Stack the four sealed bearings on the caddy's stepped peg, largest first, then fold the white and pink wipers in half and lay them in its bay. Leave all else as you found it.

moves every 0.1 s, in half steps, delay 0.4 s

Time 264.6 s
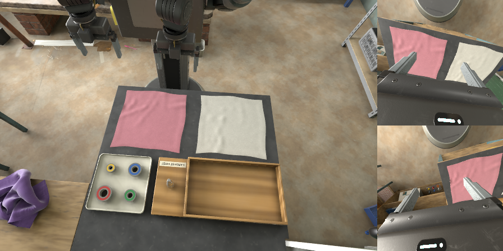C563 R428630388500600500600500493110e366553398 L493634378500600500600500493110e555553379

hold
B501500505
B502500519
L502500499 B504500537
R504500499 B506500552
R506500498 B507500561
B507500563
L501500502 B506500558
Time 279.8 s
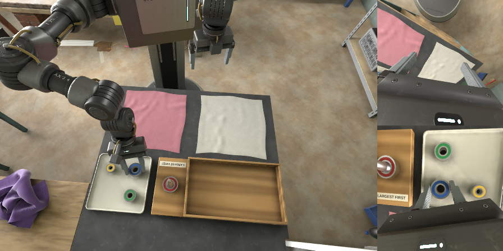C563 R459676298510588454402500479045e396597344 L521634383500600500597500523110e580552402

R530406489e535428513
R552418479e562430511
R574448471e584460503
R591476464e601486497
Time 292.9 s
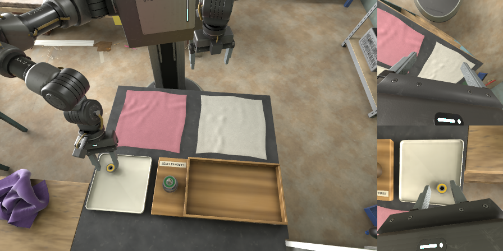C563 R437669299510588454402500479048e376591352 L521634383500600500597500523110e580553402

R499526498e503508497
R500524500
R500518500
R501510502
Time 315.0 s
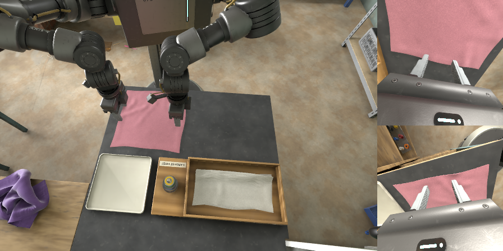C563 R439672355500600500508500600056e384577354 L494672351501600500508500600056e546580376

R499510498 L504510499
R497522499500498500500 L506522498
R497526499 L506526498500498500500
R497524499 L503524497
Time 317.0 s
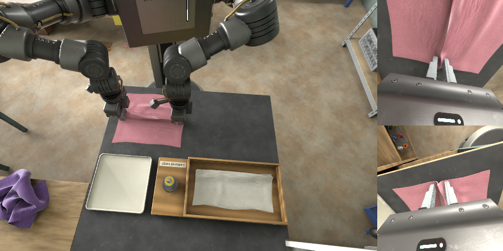C563 R439679355500600500507500600022e384582352 L495679350500600500507500600013e546585375

hold
hold
R498492501 L502492499
R497476499498502501500 L502474499498500501500
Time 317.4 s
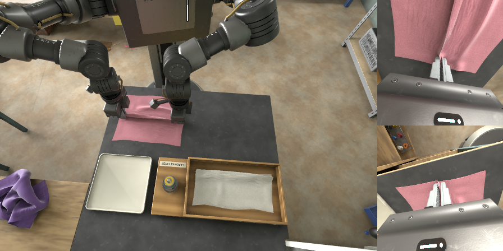C563 R439679355500600500506500600006e384582352 L495679350500600500507500600004e546585375

R497446499494502500500 L502446499494500500500
R499420503492500501500 L503418501492500501500
R501400502490500502500 L503400503491500499500
R506392498490500502500e497422544 L508392499489500500500
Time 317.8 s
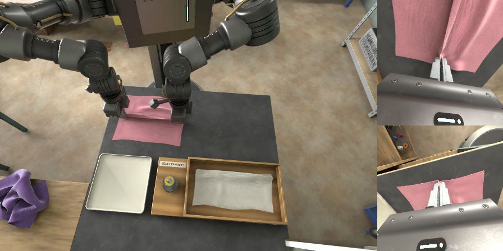C563 R439678355500600500506500600003e384582352 L495678350500600500507500600004e547585375

R519394489490500502500e514418544 L523394492489500500500
R539400479488500502500e538412546 L543400482489500500500e532424548
R565420468486500503500e565426532 L568422471487500500500e544432550
R583444459486498503500e585452511 L588444461485500501500e560456542
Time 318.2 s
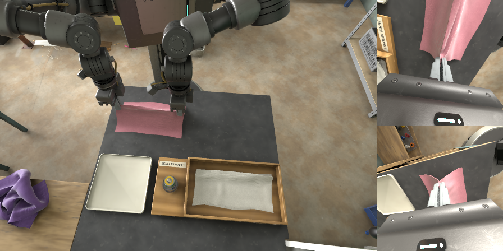C563 R439659354500600493507507600003e382570358 L496659350499600493507507600004e549573379

R595470450486498503500e598476494 L598470453487500500500
R600490446487500500500e604490487 L602488448487498500500
R600500446489500500500 L604498447489498500500
R602502448489500500500 L605500449489500500500
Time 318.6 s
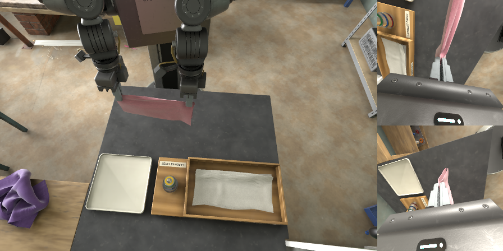C563 R449639349499599484507516598003e389553367 L506639345499599484507516598004e556558389

R602502448487500500500 L604502451489500500500
R602504448488500502500 L605502451489498500500
R600504446488500502500 L603500450489498500500
R598504443487498500500e605522513 L602500446487498498500
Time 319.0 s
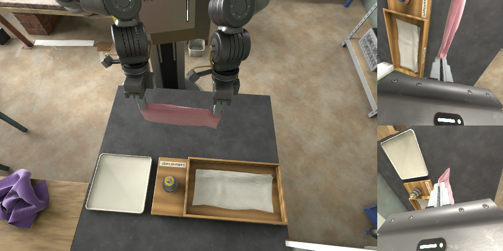C563 R471637338499597476506524597003e411550365 L528637334498597475506525597004e571557394

R590504431485498499500e599526515 L593502434485500499500
R576504417479500501500e590542507 L581502419481500501500
R557506398475500501500e575550500 L559504400475498501500
R536508384470500500500e561550497 L540506387470498500500
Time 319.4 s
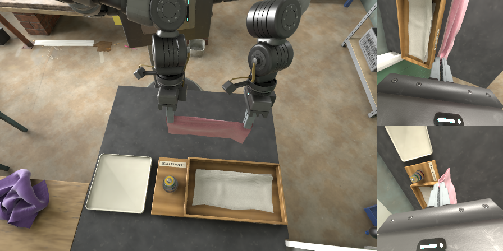C563 R490637329497595469506531595003e434553364 L548637325497595469505531595004e583561398

R522506379467500502500e547556489 L522504381468500499500
R512506381467500502500e537568480 L514502382466500500500
R509508384465500502500e532578478 L511504385464500500500
R509512390465500502500e528584479 L509508390465500502500
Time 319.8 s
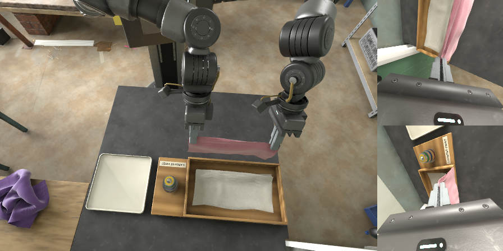C563 R508637308497589454505546589003e454561367 L566637305497589454504546588004e589567397

R505522402471500502500e529588481 L507520402471498502500
R499532417479500501500e529590485 L502530418479498501500
R495532440485502501500e524576496 L498528441485500499500
R493526462490502502500e515552499 L495520463489500500500
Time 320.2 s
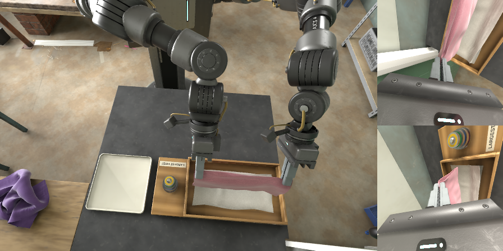C563 R512638283497575434504566575003e463575364 L570638280496575434505566575004e585577389

R494512485e503526497 L496508484
R496506495e497510499
Re497504499
hold
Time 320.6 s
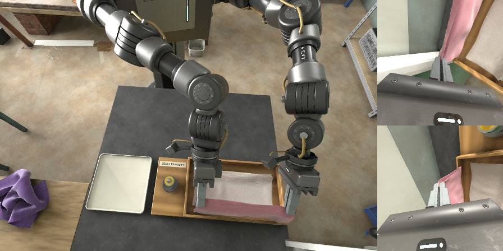C563 R513643268496566425504575566003e470592362 L570644265496566425504575565004e578590381

hold
hold
hold
R495510508 L497506510502500499500
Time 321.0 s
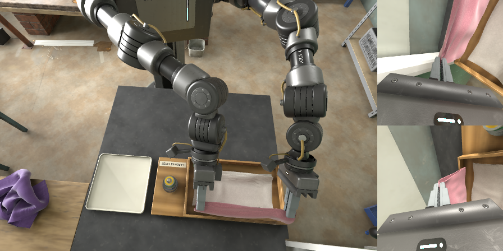C563 R513644267496565424504576564003e471595361 L570644264496564424504577564004e577592380

R495518521504500501500 L497514522504500501500
R495522534506500500500 L498520535506500500500
R498528546509502501500 L500524547508500499500
R497532556511502500500 L502528557513500500500
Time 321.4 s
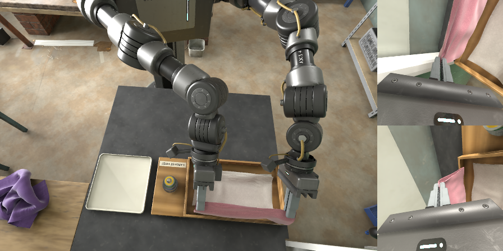C563 R513644267496565424504576564003e471596361 L571644264496564423504577564004e577592380

R499534562515500501500 L502532563515500501500
R497540561517500500500 L500538564517498500500
R498548558517502500500 L500544559517498500500
R497554550517502500500 L501550549516500498500
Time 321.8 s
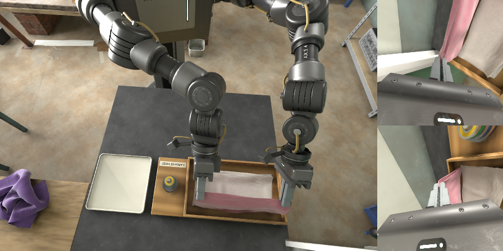C563 R513648274496568426504574568003e466592359 L571648271496568426504574567004e583590383

R497556539515500501500 L500552540515500499500
R498554529511500500500 L498552530511500500500
R497550520508502499500 L499548522508500499500
R497544516506502500500 L499540515506500500500
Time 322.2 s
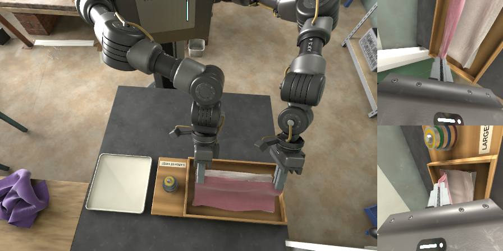C563 R514657288497576435504565576003e462591356 L571658285497576436504565576004e590588388

R495532510504500501500 L498530511504500501500
R496520506 L498516507
L497504503502500499500
hold
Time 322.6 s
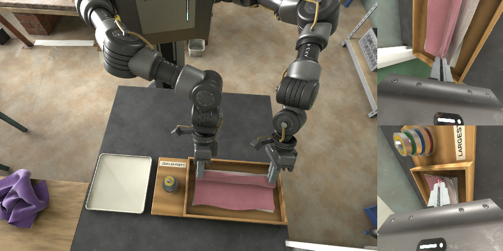C563 R514668294497581441505559581003e461596355 L572668291497581441505559581004e592591388

hold
R496502499501502502514 L498500501500498500513
hold
R496500501 L498498501
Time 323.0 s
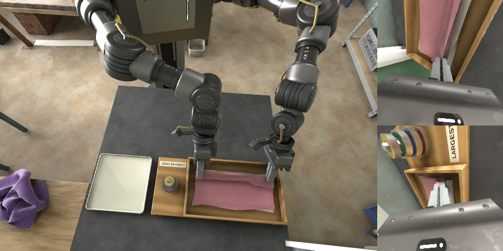C563 R514671295497582442504558581003e461598355 L572671292496582443505558582004e593592388

hold
R498500501 L496498501
L496498501
hold
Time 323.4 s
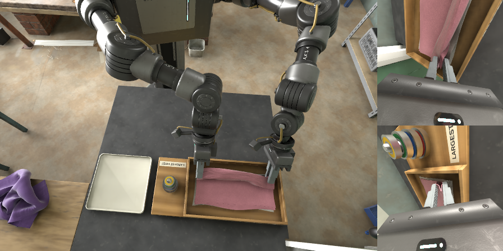C563 R514671295496582442504558582014e462598355 L572671292497582443504557582015e593592388

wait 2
R499490509502500499500 L500490506
R500478517 L500478517502502499500
R501458532502500499500e495452508 L502458533504500499500
R503442548506500500540e498430518 L503442548506500500540
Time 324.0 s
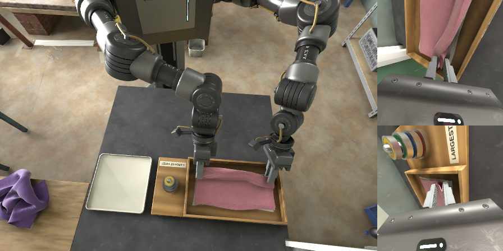C563 R514671296496582443504558582017e462598355 L572671293497582443504557582017e592592388

R499430562511500500540e494414524 L507430561509500501540
R496428570515500499540e491406529 L512428568513500500540
R493430573516500498540e487404535 L513430572516500498540
R491434574519500499540e487410541 L514434574519500499540
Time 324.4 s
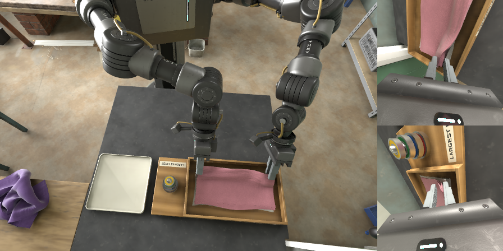C563 R514666299497582444505557582017e461593355 L572666296497583444504556583017e594588391

R491438569517500500540e486424537 L513438570519500499540
R494444564515500501540e487436535 L512444562517500500540
R496460546513500500534e490456525 L509460543513500500535
R497476527508500499500 L505476526508500499500
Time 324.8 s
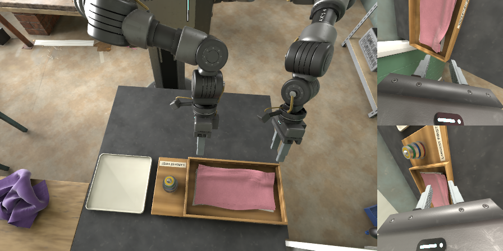C563 R513651314498587451505549587047e459574361 L574651310498587451505549587055e599575400

R500490511 L502490512
hold
hold
hold
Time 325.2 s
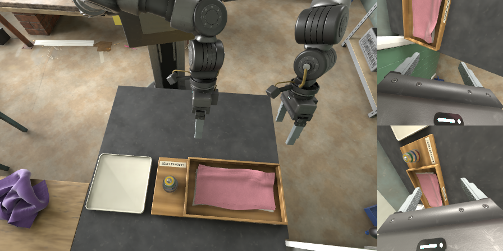C563 R512639327498592461505539592104e456560369 L577639323498592461505539592104e601566407

L500500500
hold
hold
hold
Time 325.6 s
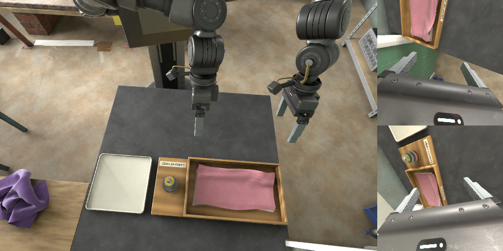C563 R511638328498593462505538592109e455559369 L577638325498593462505538593110e601565408

hold
hold
hold
hold
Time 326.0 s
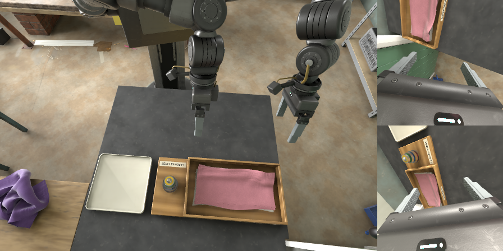C563 R511638328498593462505538592109e455559369 L577638325498593463505537593110e601565408

hold
hold
hold
hold
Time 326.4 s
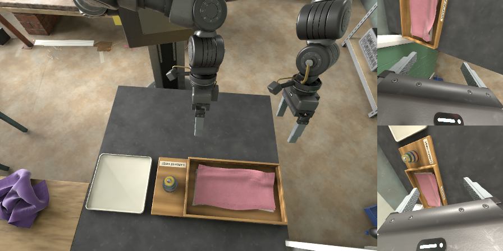C563 R512638328498593462505538592109e455559369 L577638325498593463505538593110e601565408

done
